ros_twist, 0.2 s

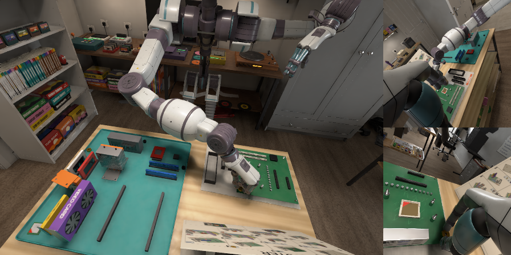R 750 250 43, 2 4 -100, 50 86 5, 4, tips 20 40 153, 24 73 155, 9 56 79. L 331 429 386, 0 0 -100, -77 64 0, 119, tips 21 12 152, 34 -127 155, 9 -129 155. Base. Camera 1156 66 694, -74 -7 -67, -15 99 7

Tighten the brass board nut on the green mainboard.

right_twist: {linear: {x: 0.000, y: 0.000, z: 0.000}, angular: {x: 0.01, y: 0.02, z: -0.27}}
right_gripper: {position: 0.000}
right_thumb: {thumb_x: 0.013, thumb_y: 0.000, thumb_z: -0.001}
right_index: {index_x: 0.000, index_y: 0.000, index_z: 0.000}
right_middle: {middle_x: 0.000, middle_y: 0.000, middle_z: 0.000}
left_twist: {linear: {x: 0.000, y: 0.000, z: 0.000}, angular: {x: 0.00, y: 0.00, z: 0.00}}
left_gripper: {position: 0.119}
left_thumb: {thumb_x: 0.000, thumb_y: 0.000, thumb_z: 0.000}
left_index: {index_x: 0.000, index_y: 0.000, index_z: 0.000}
left_middle: {middle_x: 0.000, middle_y: 0.000, middle_z: 0.000}
cmd_vel: {linear: {x: 0.000, y: 0.000}, angular: {z: 0.00}}
